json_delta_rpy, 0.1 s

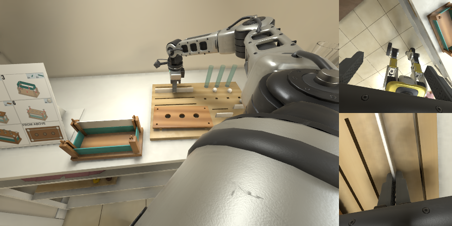R 442 -506 891, -1 0 -100, 69 -72 0, 4. L 365 171 1254, 0 0 -100, 0 -100 0, 110. Base. Head -49 48. Camera 92 -60 1333, 44 -51 -74, -76 -65 0

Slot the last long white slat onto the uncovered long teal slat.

{"right": {"position": {"x": 0.1, "y": 4.2, "z": 12.3}, "grip": 0.00}}
